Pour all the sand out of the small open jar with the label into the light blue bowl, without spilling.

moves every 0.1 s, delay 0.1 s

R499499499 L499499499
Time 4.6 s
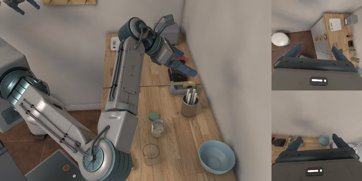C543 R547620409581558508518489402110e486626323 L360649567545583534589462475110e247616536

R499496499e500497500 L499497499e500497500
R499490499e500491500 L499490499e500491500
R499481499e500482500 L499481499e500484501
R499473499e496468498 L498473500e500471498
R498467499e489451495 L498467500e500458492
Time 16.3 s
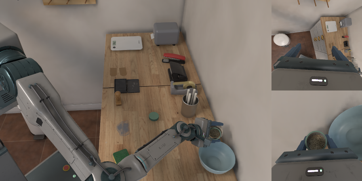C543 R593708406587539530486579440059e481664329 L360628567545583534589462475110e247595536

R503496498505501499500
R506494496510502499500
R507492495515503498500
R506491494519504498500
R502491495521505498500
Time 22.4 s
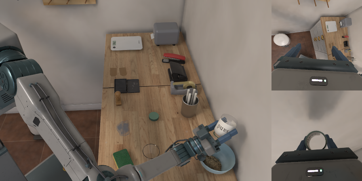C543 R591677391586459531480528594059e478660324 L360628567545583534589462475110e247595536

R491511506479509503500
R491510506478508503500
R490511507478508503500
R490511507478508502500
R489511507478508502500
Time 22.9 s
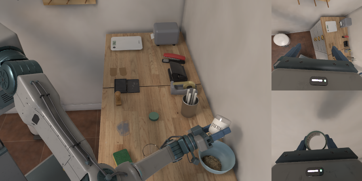C543 R587682394592473530490557582059e479654322 L360628567545583534589462475110e247595536

R488511507478507503500
R488511507477506503500
R488511507477506503500
R488511507477506503500
R487510508478506504500
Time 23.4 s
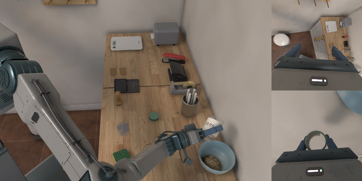C543 R583687397595486527494579561059e479651321 L360628567545583534589462475110e247595536

R486510508478505504500
R486510508477504504500
R485510508477504504500
R485510508477503505500
R485511508477503505500
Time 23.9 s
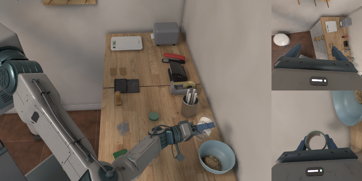C543 R578692400597500522493595532059e479651321 L360628567545583534589462475110e247595536

R485511508477502505500
R484511509477501505500
R484510509477501506500
R483510509477500506500
R483510509478499506500
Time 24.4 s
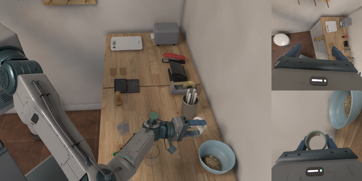C543 R571698404598515516485599498059e478655322 L360628567545583534589462475110e247595536

R482510509478499506500
R482511509478498507500
R482510509477498507500
R482510510478497508500
R482511510478496508500
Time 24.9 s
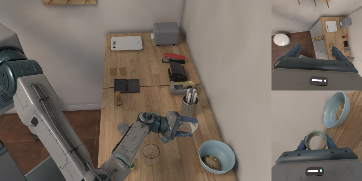C543 R564703408595529511476591465059e474664323 L360628567545583534589462475110e247595536

R481510510478495508500
R481510510478494508500
R480510510479493508500
R479510511480493509500
R478510512480492509500
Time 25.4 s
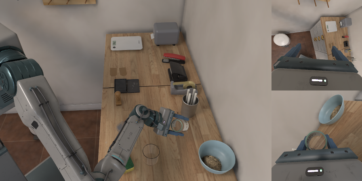C543 R555709413589545505470568433059e470677329 L360628567545583534589462475110e247595536

R474509515480492510500
R471509517480491510500
R469508519481490510500
R469508519482489509500
R471507517483488509500
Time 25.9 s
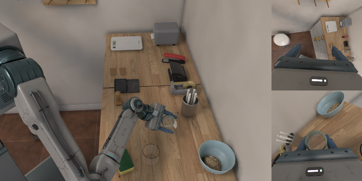C543 R543713421581558501472540413059e463692339 L360628567545583534589462475110e247595536

R474507514483487510500
R479506510483487510500
R484506508484486510500
R490505505484486510500
R494506502486486510500
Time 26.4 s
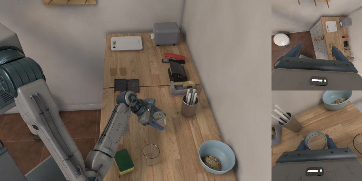C543 R534717426572570499487513402059e460700346 L360628567545583534589462475110e247595536

R499515500489489507500
R503526499494493505500
R504530499
R503526499
R502520499
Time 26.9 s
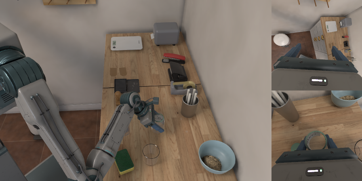C543 R534726427565576499498500400059e457702349 L360628567545583534589462475110e247595536

R500514499
R500508499
hold
R500500499
hold
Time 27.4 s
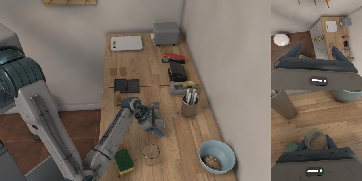C543 R535731427565576499498500400059e455704349 L360628567545583534589462475110e247595536

hold
hold
hold
R500499499
hold
hold
R500499499500500500527
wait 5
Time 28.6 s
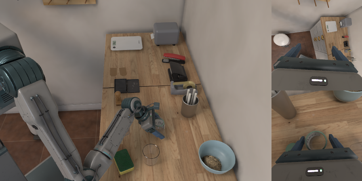C543 R535731427565576499498500400086e455704349 L360628567545583534589462475110e247595536

R496495499
R491489499
R483478499
R476468500
R472460500
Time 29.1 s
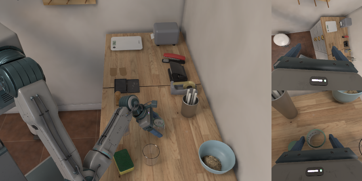C543 R530725427566576499498500400086e456702348 L360628567545583534589462475110e247595536

R470455500
R471453499
R473453499
R478458499
R483466500
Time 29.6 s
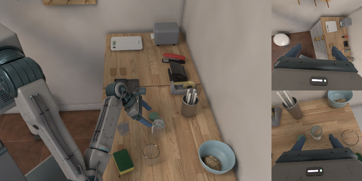C543 R518705427566576499499500400086e461699347 L360628567545583534589462475110e247595536

R489476499
R494487499
hold
hold
hold
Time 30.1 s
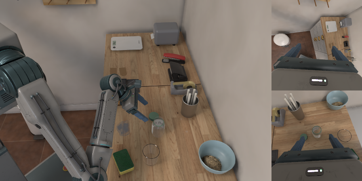C543 R515700427565576499498500400086e463699348 L360628567545583534589462475110e247595536

hold
hold
hold
hold
hold
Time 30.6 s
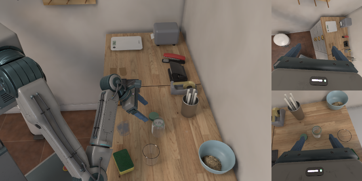C543 R515700427565576499498500400086e463699348 L360628567545583534589462475110e247595536

hold
hold
hold
hold
hold
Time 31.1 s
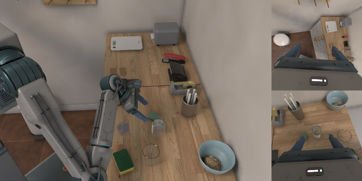C543 R515700427565576499498500400086e463699348 L360628567545583534589462475110e247595536

done
